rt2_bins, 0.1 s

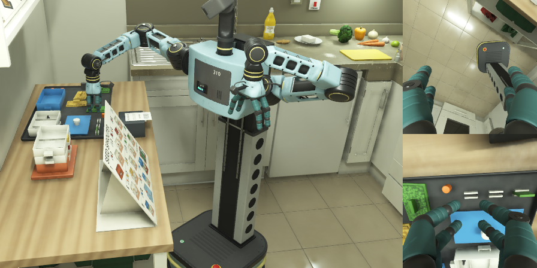R 344 -509 76, 1 -1 -100, 63 78 0, 27, tips 19 -22 131, 19 22 131, -19 21 131, -19 -21 131. L 260 309 325, 0 0 -100, -8 -100 0, 112, tips 19 66 131, 19 -66 131, -19 -66 131, -19 66 131. Base. Camera 1228 1042 927, -62 -61 -49, -71 70 4

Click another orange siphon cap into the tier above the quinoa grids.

0 123 124 126 129 129 126 192 128 128 128 128 128 128 128 128 128 128 128 128 128 128 128 128 128 128 0 128 128 128 128 128 128 128 128 128 128 128 128 128 128 128
